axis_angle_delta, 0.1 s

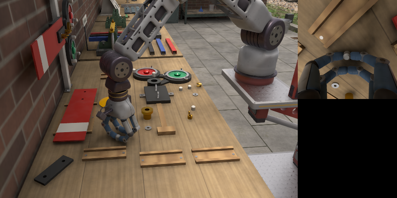R 862 293 5, -1 0 -100, 77 -64 0, 11, tips 19 -14 130, 18 13 129, -18 7 127, -18 -6 127. Base. Camera 833 1011 522, -8 -88 -47, -100 9 -1

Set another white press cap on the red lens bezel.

position: -0.3 -1.3 2.7; gripper: 0.0; thumb: 0.0 0.7 -0.3; index: 0.0 -1.0 -0.4; middle: 0.0 -0.4 -0.2; ring: 0.0 0.4 -0.2
base: 0.0 0.0 0.0
